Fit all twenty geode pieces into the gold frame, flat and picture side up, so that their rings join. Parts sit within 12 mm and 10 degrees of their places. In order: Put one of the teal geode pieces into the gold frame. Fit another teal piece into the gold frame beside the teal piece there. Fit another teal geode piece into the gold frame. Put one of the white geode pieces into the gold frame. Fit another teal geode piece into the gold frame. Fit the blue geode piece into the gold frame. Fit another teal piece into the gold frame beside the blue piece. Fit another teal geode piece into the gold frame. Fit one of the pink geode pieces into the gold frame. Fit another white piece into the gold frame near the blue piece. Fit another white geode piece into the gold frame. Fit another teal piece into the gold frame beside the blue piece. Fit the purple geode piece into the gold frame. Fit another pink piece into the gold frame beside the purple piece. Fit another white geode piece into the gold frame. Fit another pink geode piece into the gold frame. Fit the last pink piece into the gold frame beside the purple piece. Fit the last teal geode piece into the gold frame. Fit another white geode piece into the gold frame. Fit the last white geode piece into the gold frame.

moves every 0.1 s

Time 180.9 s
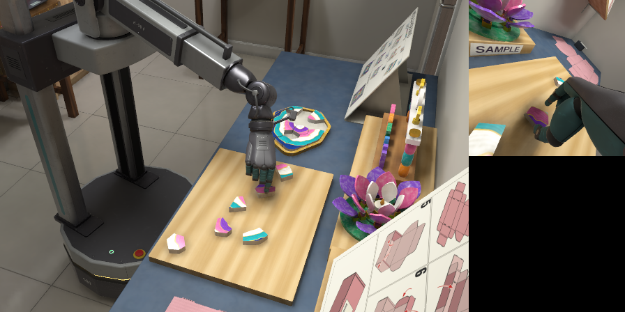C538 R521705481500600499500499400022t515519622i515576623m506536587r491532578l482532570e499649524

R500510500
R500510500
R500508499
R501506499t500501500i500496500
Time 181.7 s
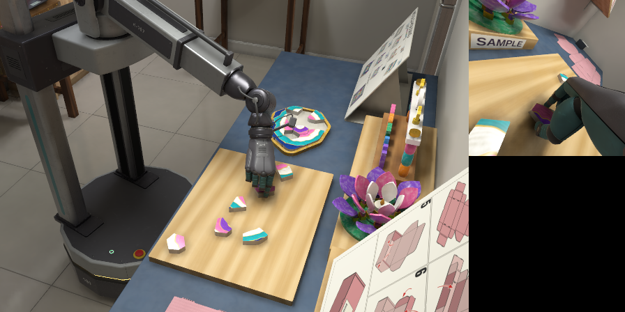C538 R521710481500600499500499400013t515524623i515570623m506536587r491532578l482532570e499654524

Rt500504498i500492499m500500498r500499498l501500499
Rt501508497i502487498m500498496r501499496l501499496
Rt501512496i502487498m500498496l502499496
Rt501515496i502486497m500498496r500499496l502499496
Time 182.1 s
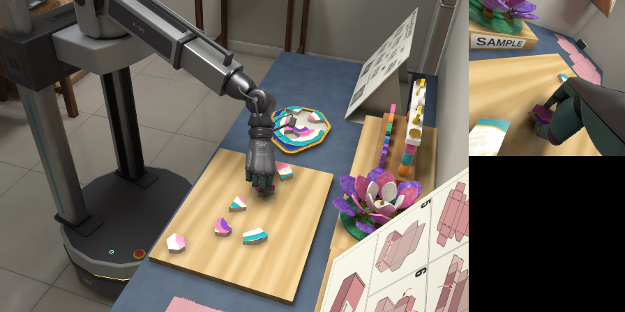C538 R521710481500600499500499400012t515523622i516567623m506535584r492531575l482531567e499654524

Rt501515496m500498496r500499496l502500496
Rm500498496r500499496l501499496
Rt502515496i502486497m500499496r500499496l501499496
Rt502516496m500499496r500499496l500499496
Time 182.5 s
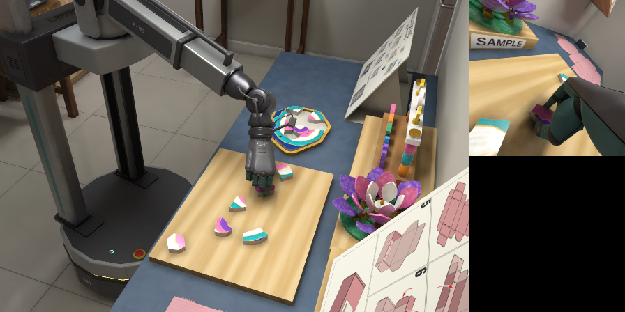C538 R521710481500600499500499400011t515524622i515566623m507533579r492529571l484530561e499654524

Rm500499496r500499496
R500497499m500499496r500499496
R501494500500499499500m500499496r500499496l500501498
R505490507500496499500
